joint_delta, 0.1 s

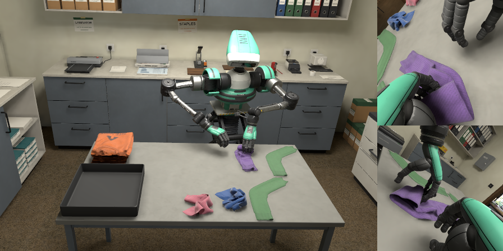R joints 99 90 -110 119 121 -18 -47, 476 -249 55, 27 26 -93, 66 65 38, 20, tips 15 29 124, 21 65 125, 4 65 125, -12 65 121, -28 68 110. L joints 86 13 -87 90 60 -71 44, 489 -103 33, -16 11 -98, -80 56 20, 70, tips 15 -4 124, 21 -89 126, 4 -89 125, -13 -90 122, -27 -89 109. Torso joints 216. Base. Camera 2065 -936 1012, -86 25 -44, 26 96 3

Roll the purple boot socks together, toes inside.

R500500500500500500500501t500500500i500500500m500500500r500501500l500500500 L482538487567413544560499t500499500i500500500m500500500r500500500l500499500 B500500500
